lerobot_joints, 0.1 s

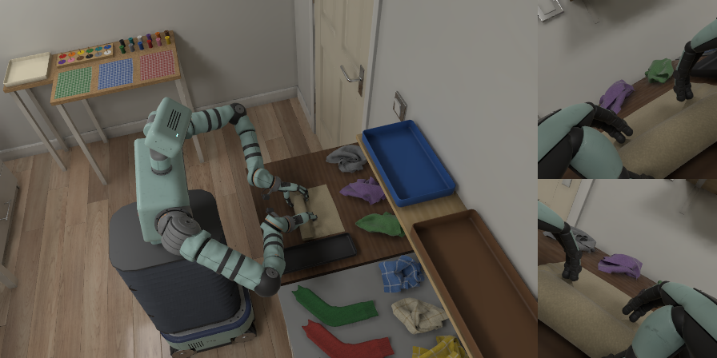R joints 63 51 -82 113 17 -66 130, 523 -75 786, 28 34 -90, 96 0 30, 54, tips 13 6 105, 18 72 105, 3 72 105. L joints 78 42 -97 109 20 -72 146, 525 26 785, 28 -34 -90, -95 0 -30, 51, tips 13 -8 105, 18 -71 105, 4 -72 105. Torso joints 201. Base. Camera 283 -1055 2262, 8 64 -76, 97 -22 -9
{"right_j1.pos": 63.3, "right_j2.pos": 50.8, "right_j3.pos": -81.8, "right_j4.pos": 112.7, "right_j5.pos": 16.8, "right_j6.pos": -66.2, "right_j7.pos": 130.2, "right_grip.pos": 67, "right_thumb_x.pos": 12.6, "right_thumb_y.pos": 6.0, "right_thumb_z.pos": 104.8, "right_index_x.pos": 17.6, "right_index_y.pos": 72.4, "right_index_z.pos": 105.5, "right_middle_x.pos": 3.5, "right_middle_y.pos": 72.5, "right_middle_z.pos": 105.4, "left_j1.pos": 77.6, "left_j2.pos": 42.3, "left_j3.pos": -96.7, "left_j4.pos": 108.7, "left_j5.pos": 20.0, "left_j6.pos": -72.0, "left_j7.pos": 145.9, "left_grip.pos": 64, "left_thumb_x.pos": 12.9, "left_thumb_y.pos": -7.7, "left_thumb_z.pos": 104.5, "left_index_x.pos": 18.0, "left_index_y.pos": -71.5, "left_index_z.pos": 105.4, "left_middle_x.pos": 3.5, "left_middle_y.pos": -72.0, "left_middle_z.pos": 105.0, "t1.pos": 201.5, "forward.pos": 0.0, "left.pos": 0.0, "turn_left.pos": 0.0}

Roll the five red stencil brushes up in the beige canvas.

{"right_j1.pos": 66.2, "right_j2.pos": 51.1, "right_j3.pos": -82.6, "right_j4.pos": 111.3, "right_j5.pos": 24.9, "right_j6.pos": -63.4, "right_j7.pos": 127.3, "right_grip.pos": 69, "right_thumb_x.pos": 12.6, "right_thumb_y.pos": 5.0, "right_thumb_z.pos": 104.8, "right_index_x.pos": 17.6, "right_index_y.pos": 72.4, "right_index_z.pos": 104.5, "right_middle_x.pos": 3.5, "right_middle_y.pos": 72.2, "right_middle_z.pos": 105.3, "left_j1.pos": 80.6, "left_j2.pos": 42.5, "left_j3.pos": -97.6, "left_j4.pos": 107.4, "left_j5.pos": 26.5, "left_j6.pos": -67.1, "left_j7.pos": 143.3, "left_grip.pos": 64, "left_thumb_x.pos": 13.0, "left_thumb_y.pos": -7.5, "left_thumb_z.pos": 104.5, "left_index_x.pos": 18.0, "left_index_y.pos": -71.8, "left_index_z.pos": 105.4, "left_middle_x.pos": 3.5, "left_middle_y.pos": -71.3, "left_middle_z.pos": 104.9, "t1.pos": 202.0, "forward.pos": 0.0, "left.pos": 0.0, "turn_left.pos": 0.0}
